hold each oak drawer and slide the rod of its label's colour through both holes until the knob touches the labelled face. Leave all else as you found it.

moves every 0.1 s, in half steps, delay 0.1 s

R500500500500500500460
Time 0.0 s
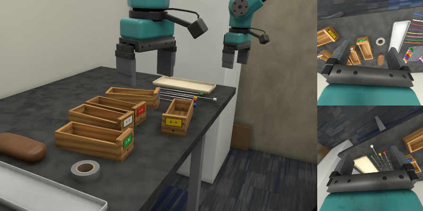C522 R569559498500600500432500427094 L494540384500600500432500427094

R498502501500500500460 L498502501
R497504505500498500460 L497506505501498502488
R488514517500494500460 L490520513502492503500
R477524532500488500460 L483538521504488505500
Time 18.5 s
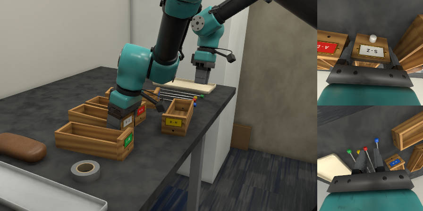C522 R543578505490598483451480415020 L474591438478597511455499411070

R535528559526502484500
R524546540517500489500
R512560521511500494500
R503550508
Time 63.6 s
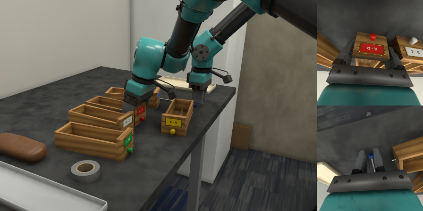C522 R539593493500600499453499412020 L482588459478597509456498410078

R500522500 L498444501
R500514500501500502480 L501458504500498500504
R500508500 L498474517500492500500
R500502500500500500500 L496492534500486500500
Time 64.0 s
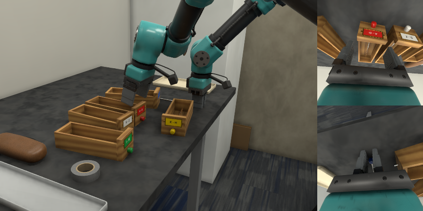C522 R539597493500600500453500412013 L482577460478597509458499409082

R500502500 L494500553500478500500
L494500566500472500500
L495500568500472500500
L495500558500474500500
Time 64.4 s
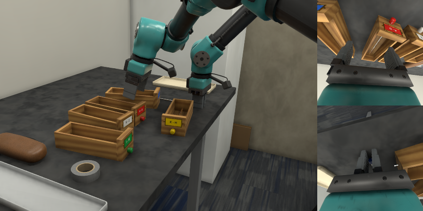C522 R539597493500600500453500412012 L481577472477597505474499403082

L496502537501482502500
L498502520501492502500
L499500508
hold
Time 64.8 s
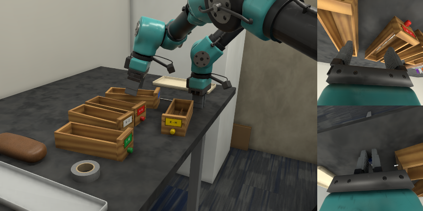C522 R539597493500600500453500412012 L480577479476597502485499401082

hold
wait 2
R502500499
R505494496498500501500
R515480490496500501500
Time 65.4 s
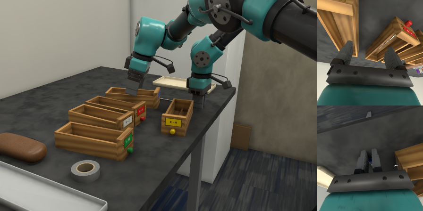C522 R539597492500600500453500412012 L480577479476597503485499401082

R529466485492500503500
R547452475489500506500
R562442469485500507500 L502500503
R568442464483500508500 L509498511
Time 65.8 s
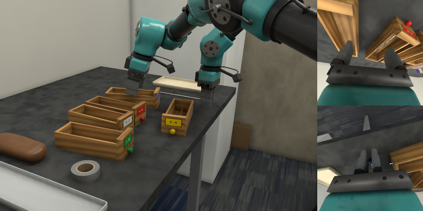C522 R547589488497600494453493412012 L480577479476597503485499401082

R571448461482500509500 L519500521
R571462461482500509500 L532500533
R574476461482500509500 L542502546
R571490461481500508500 L546500551
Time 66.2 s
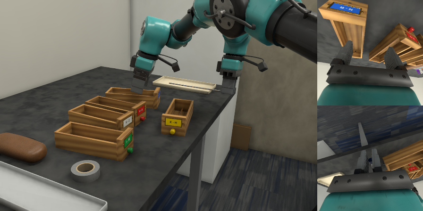C522 R561580480490598483454480413012 L485577484476597503485499401082

R573494460481500508500 L546500548
R573498463482500509500 L537502540
R568498464483500508500 L525502528
R559500468485500507500 L511500514
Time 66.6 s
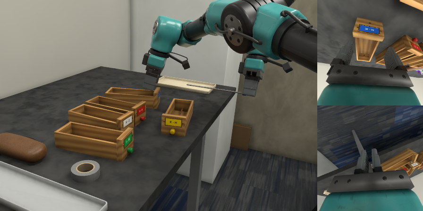C522 R578578471483593469456464418012 L495577495476597503485499401082

R547498475488500504500 L505498506
R529500485492500503500
R514500492
R506500498498500501500
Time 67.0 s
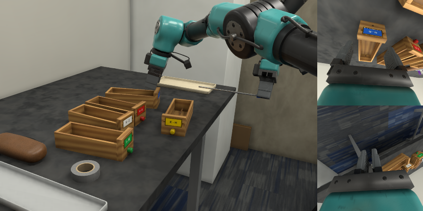C522 R586578466480591463457457420012 L496577496476597503485499401082

hold
hold
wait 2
R499500498498500501500 L500506500
R498500497497500502500 L502516499
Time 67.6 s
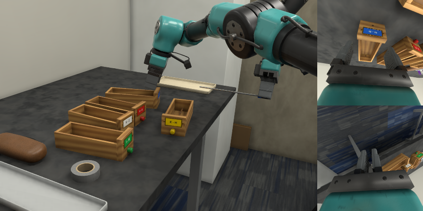C522 R587578466479590462457457421012 L496577496476597503485499401082

R496500495492498503500 L502534499502500499500
R494500492489498506500 L499548498
R491498492483498508500 L500554500
R491498489482498509500 L500546500
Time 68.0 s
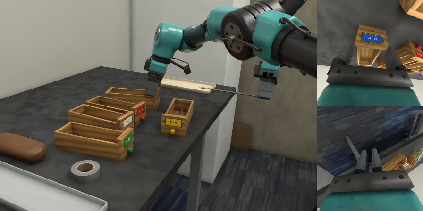C522 R586578465477587457459452423012 L496584496477597503485500401082

R491498489480498511500 L500530500
R491496489482498509500 L499514498500498500460
R491496489482498509500 L500504500500500500460
R491498489480500511500 L500500500500500500460
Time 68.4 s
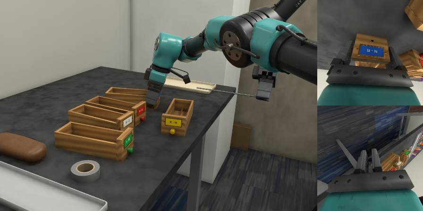C522 R585577463473580447464440429012 L496590496477597503485500401082

R493498491480500511500 L500498500500500500460
R490496490482498509500 L500498500500500500490
R491496489482498509500 L500498500500500500490
R493498491482498509500 L500494500500500500490
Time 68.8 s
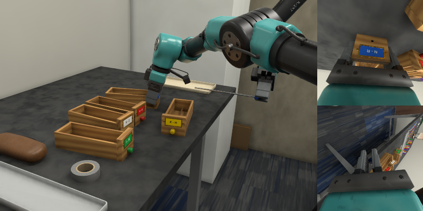C522 R583577460468570436469428438012 L496591496477597503485500401070

R493498491480498511500 L500476500
R491496489480498511500 L498454501
R491496489482498509500 L500430500
R491498489481498508500 L500420500
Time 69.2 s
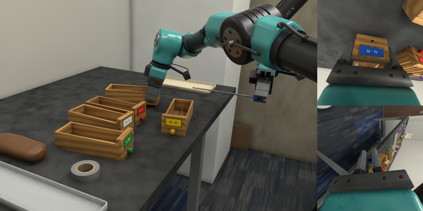C522 R581576458464557426476418448012 L496587496477597503485500401070

R493496491481498508500 L505428496503502500500
R491496492482498509500 L511452491504506499500
R493496491483498508500 L518472483509510498500
R495498494485500507500 L525492477513512497500
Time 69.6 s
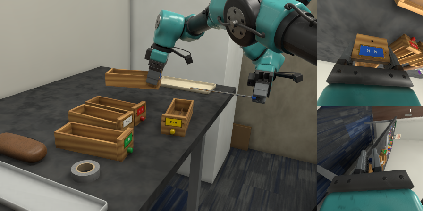C522 R578575455462542418483409461012 L497571495477597506483502401070

R495498494487500506500 L530496471517514496500
R495498494488498507500 L537498463521518494500
R493498495488498507500 L543500458523520494500
R490498497491500505500 L540500460521518494500
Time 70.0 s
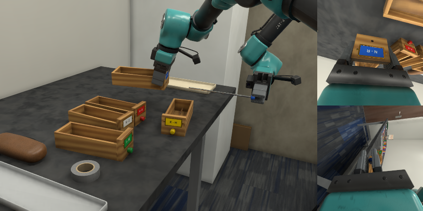C522 R577574454461533414487406470012 L502570489481597517474512404070

R484498502494500502500 L530498471515514496500
R478498507 L518498483509508498500
R472502512
R475502510
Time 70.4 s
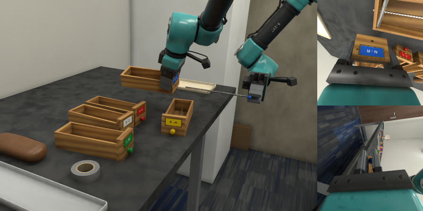C522 R575574454461526412490404476012 L510570482487594532463526411070

R484500505 L500500500500502500500
R492498503
hold
R500500500
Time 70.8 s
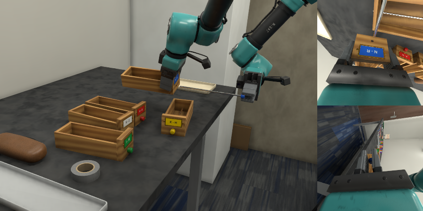C522 R570574456461526412490404476012 L510570482488594533462526411070

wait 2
R494500502
R489500506
R488500507
R489500506
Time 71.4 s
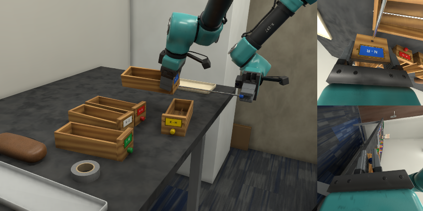C522 R569574457461526412490404476012 L510570482488594533462526411070

R490500503
R490500503
R492500503
hold
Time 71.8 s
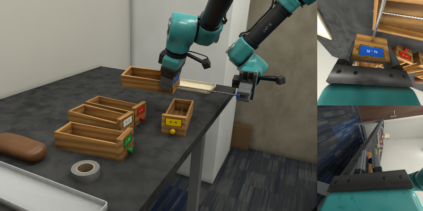C522 R567574458461526412490404476012 L510570482488594533462526411070

hold
hold
R485500504
R469498512
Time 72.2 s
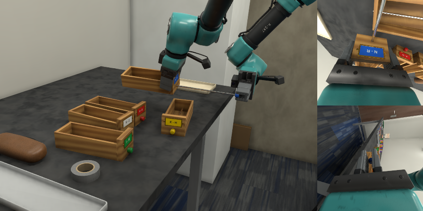C522 R566574458460526412490404476012 L510570482488594533462526411070

R451498519
R437498524500502500500
R427500527
R421500532
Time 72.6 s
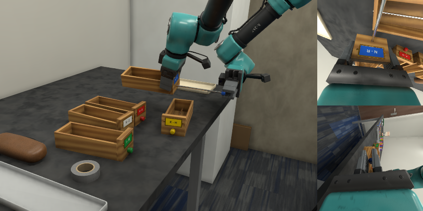C522 R554574463460527412489404476012 L510570482488594533462526411070

R422500531
R428500529
R434500527
R446500522
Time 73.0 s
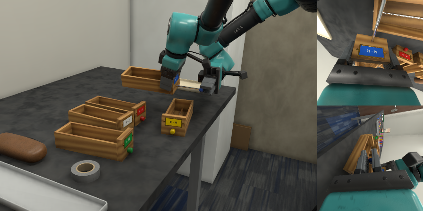C522 R540574469460527412489404476012 L510570482488594533462526411070

R460500517
R472500512
R484500505
R492500503
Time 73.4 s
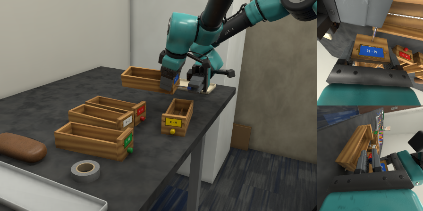C522 R530574473460526412490404476012 L510570482488594533462526411070

R497500502
hold
hold
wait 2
R491500502499502498500
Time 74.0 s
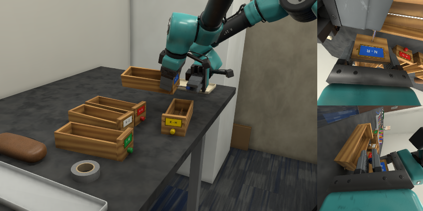C522 R529574473460526412489404476012 L510570482488594533462526411070

R484500505
R482500507
R484500505
R487500506
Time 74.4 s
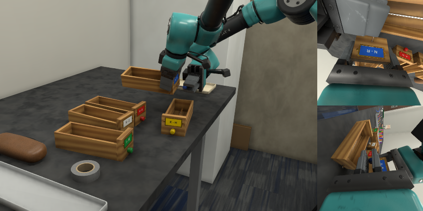C522 R526574474459526412489403476012 L510570482488594533462526411070

R487500506
hold
hold
hold
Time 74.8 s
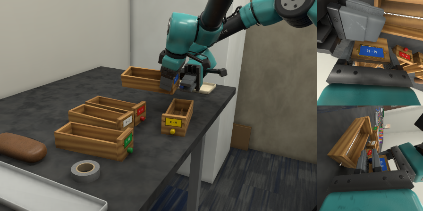C522 R524574475459526412489403476012 L510570482488594533462526411070

R492500503
R483500508
R482500507
R488500504
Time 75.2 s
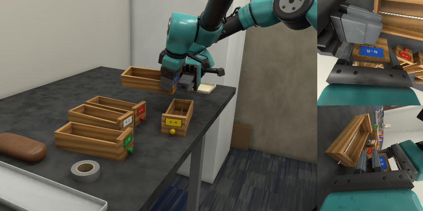C522 R522574477459526412489403476012 L510570482488594533462526411070

R492500503
R496500501500502500510
R497500500502502499508
hold
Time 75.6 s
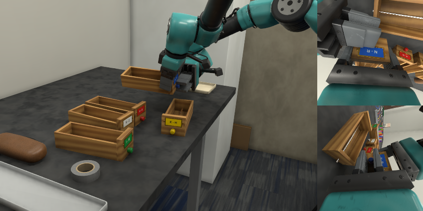C522 R520574477459526413488403476022 L510570482488594533462526411070

R498500501500500500500
R500500500
R504500499
R510498500
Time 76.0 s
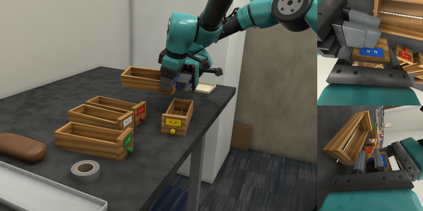C522 R520574477459527413488404476020 L510570482488594533463526411070

R524498501
R537496501
R545494505506502498500 L498498501
R547494511511504494503 L495500504498498501500
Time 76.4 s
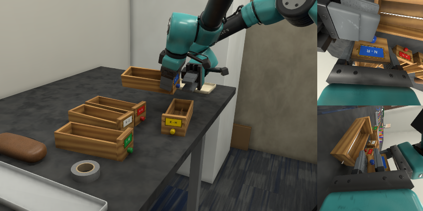C522 R526573477459527413488404476020 L510570482488594533462526411070

R549494520517508492500 L487500513494492502500
R548494528524512488500 L476500522489488506500
R546494532526512484500 L463500534483484508500
R546494532526512484500 L454504542478480507500
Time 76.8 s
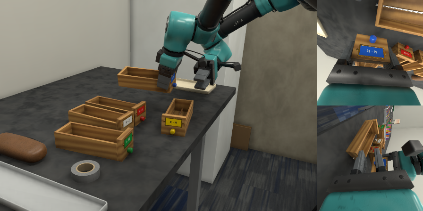C522 R536572481455539420481408465023 L507570484485595528467522408070

R542494530524512486500 L459504538478480507500
R537494527522510485500 L465502533482484507500
R534496524520510487500 L471504528485486507500
R541494529522512485500 L478516520488490504500
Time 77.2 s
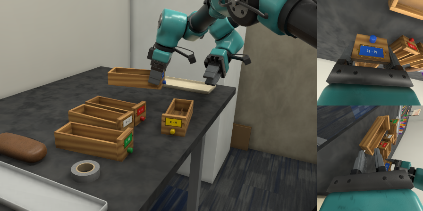C522 R546571488455560434466420451023 L498571493478597509480504402070

R547492534523514481500 L486528514492494503500
R549492533525514480500 L492548506497496502500
R545492531523512481500 L498564501
R536494525519510485500 L500564500
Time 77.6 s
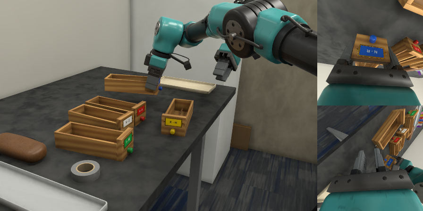C522 R557569495458576450451435442023 L496579496476597503485499401070

R525496518513508487500 L500554500
R513498507 L498534501
R504500502503500498500 L498520501
R501500502 L500510500
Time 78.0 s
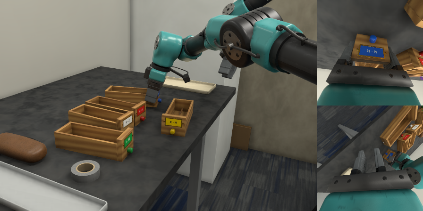C522 R561569498461582458444443440023 L495589496476597503485499401070

L500504500500500500510
L500502500500500500508
hold
hold
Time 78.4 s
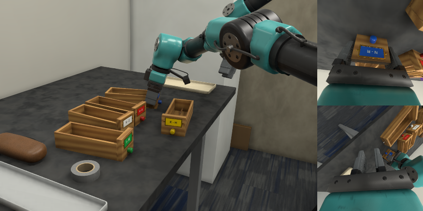C522 R561569498462583458444444440023 L496591496476597503485499401078

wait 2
L500492500
R500500500500500500540 L500480500
R500500500500500500540 L500458500
R500500500500500500540 L500440500
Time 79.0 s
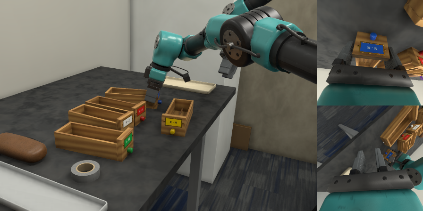C522 R561569498462583458444444440027 L495589496476597503485499401078

R500500500500500500540 L504430499
R500500500500500500540 L512432498500500500516
R500500500500500500540 L530446496
L546460494
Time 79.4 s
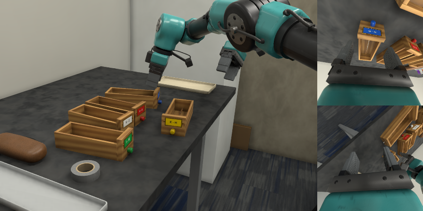C522 R561569498462583458444443440067 L497573495476597503485499401084

L541474493
L527484496
L512494498
hold
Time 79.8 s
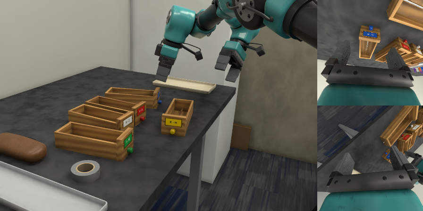C522 R561569498462582458444443440094 L505568494476597503485499401094

L500500500
hold
hold
hold
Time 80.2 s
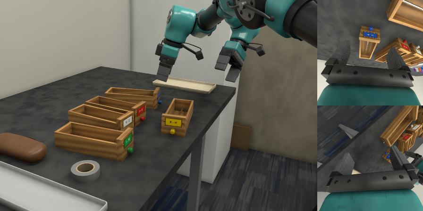C522 R561569498462583458444444440094 L505568494476597503485499401094

hold
hold
hold
hold
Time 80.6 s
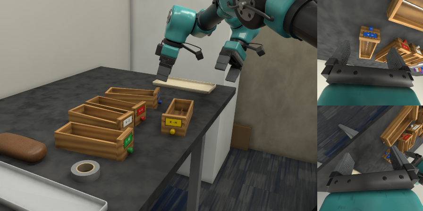C522 R561569498462583458444444440094 L505568494476597503485499401094

done
